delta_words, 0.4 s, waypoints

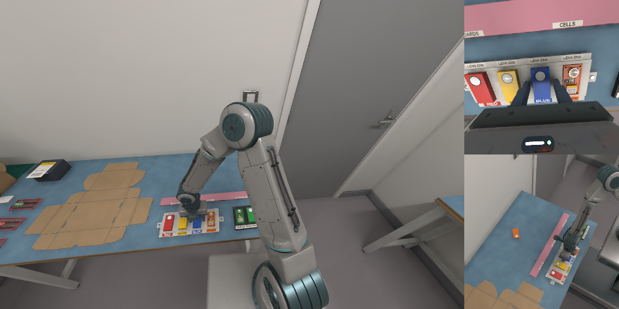R -162 704 320, -1 100 0, 99 1 10, 48. Base. Camera 733, 0 68 73, 100 0 0

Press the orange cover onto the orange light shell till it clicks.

R up 9 away 1 B500500500
